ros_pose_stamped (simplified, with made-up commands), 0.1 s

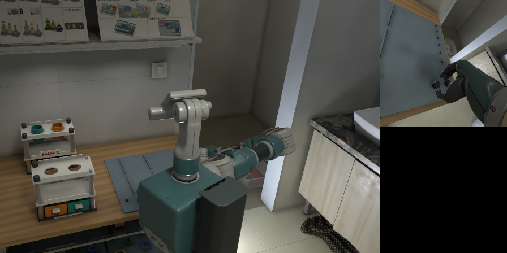R 371 -427 56, 0 1 -100, 58 -82 -1, 34, tips 15 22 124, 23 72 125, 6 71 126, -10 40 66, -21 39 59. Base. Camera -563 638 1092, 61 -64 -47, -70 -71 7
pose: {position: {x: 0.3708, y: -0.4270, z: 0.0559}, orientation: {x: -0.953, y: -0.302, z: -0.004, w: 0.004}}
gripper: {position: 0.0339}
thumb: {thumb_x: 0.0146, thumb_y: 0.0225, thumb_z: 0.1241}
index: {index_x: 0.0232, index_y: 0.0717, index_z: 0.1253}
middle: {middle_x: 0.0058, middle_y: 0.0711, middle_z: 0.1256}
ring: {ring_x: -0.0096, ring_y: 0.0399, ring_z: 0.0657}
little: {little_x: -0.0214, little_y: 0.0394, little_z: 0.0593}
base: {forward: 0.0000, left: 0.0000, turn_left: 0.000}

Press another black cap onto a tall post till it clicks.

pose: {position: {x: 0.3722, y: -0.4260, z: 0.0432}, orientation: {x: -0.953, y: -0.302, z: -0.004, w: 0.004}}
gripper: {position: 0.0340}
thumb: {thumb_x: 0.0148, thumb_y: 0.0220, thumb_z: 0.1245}
index: {index_x: 0.0232, index_y: 0.0715, index_z: 0.1253}
middle: {middle_x: 0.0059, middle_y: 0.0711, middle_z: 0.1257}
little: {little_x: -0.0213, little_y: 0.0393, little_z: 0.0591}
base: {forward: 0.0001, left: -0.0001, turn_left: 0.000}
